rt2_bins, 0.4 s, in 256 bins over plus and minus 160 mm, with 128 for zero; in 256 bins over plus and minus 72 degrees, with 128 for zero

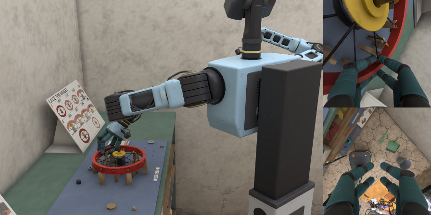R 332 -341 333, 0 0 -100, 1 -100 0, 13, tips 19 -14 131, 19 15 131, -19 15 131, -19 -14 131. L 534 334 85, 7 68 -73, -1 73 68, 0, tips 19 9 130, 19 -8 130, -19 -6 129, -19 6 129. Base. Camera -688 904 683, 77 -56 -30, -59 -81 -2

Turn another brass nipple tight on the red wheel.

0 128 128 128 128 128 128 226 128 128 128 128 128 128 128 128 128 128 128 128 128 130 129 104 119 137 254 128 129 129 128 126 130 128 126 129 128 130 129 128 128 128
